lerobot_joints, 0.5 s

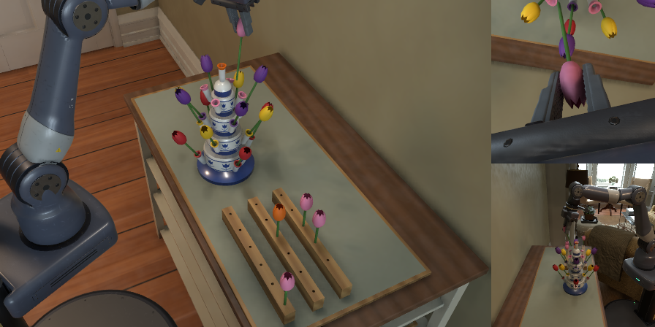R joints 9 34 45 -4 87 -13, 617 -107 441, 22 -10 -97, -4 99 -11, 24. Torso joints 549. Base. Camera -223 -837 1075, 54 47 -70, 65 -76 0
{"j1.pos": 9.4, "j2.pos": 33.7, "j3.pos": 45.2, "j4.pos": -3.6, "j5.pos": 87.2, "j6.pos": -12.8, "grip.pos": 22, "t1.pos": 548.7, "forward.pos": 0.0, "left.pos": 0.0, "turn_left.pos": 0.0}

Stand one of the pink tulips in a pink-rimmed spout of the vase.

{"j1.pos": 2.2, "j2.pos": 42.7, "j3.pos": 35.4, "j4.pos": -7.5, "j5.pos": 91.6, "j6.pos": -5.2, "grip.pos": 19, "t1.pos": 548.7, "forward.pos": 0.1, "left.pos": 0.2, "turn_left.pos": 0.0}
